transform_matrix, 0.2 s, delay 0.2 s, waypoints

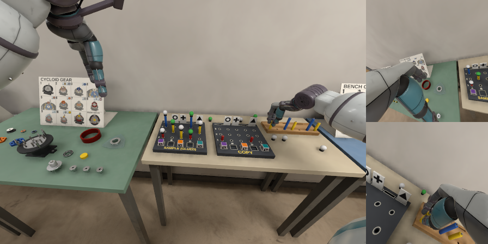R 554 -833 891, 5 -3 -100, 82 -56 5, 3, tips 21 47 154, 34 70 155, 9 71 155. L 717 -41 1208, 0 0 -100, -100 0 0, 119, tips 22 14 152, 30 -130 154, 6 -130 154. Base. Camera 229 -45 1352, 71 -42 -56, -50 -86 0
right matrix: 0.564 0.824 0.047 0.554 0.826 -0.564 -0.028 -0.833 0.003 0.054 -0.999 0.891; gripper: 0.003; thumb: 0.021 0.047 0.154; index: 0.034 0.070 0.155; middle: 0.009 0.071 0.155
left matrix: 0.000 -1.000 -0.004 0.717 -1.000 0.000 0.002 -0.041 -0.002 0.004 -1.000 1.208; gripper: 0.119; thumb: 0.022 0.014 0.152; index: 0.030 -0.130 0.154; middle: 0.006 -0.130 0.154
base: 0.000 0.000 0.000

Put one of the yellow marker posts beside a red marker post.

right matrix: 0.564 0.824 0.046 0.558 0.825 -0.564 -0.028 -0.819 0.003 0.054 -0.999 0.917; gripper: 0.000; thumb: 0.022 0.059 0.150; index: 0.033 0.065 0.153; middle: 0.009 0.066 0.152
left matrix: 0.001 -1.000 -0.001 0.717 -1.000 -0.001 0.000 -0.041 0.000 0.001 -1.000 1.208
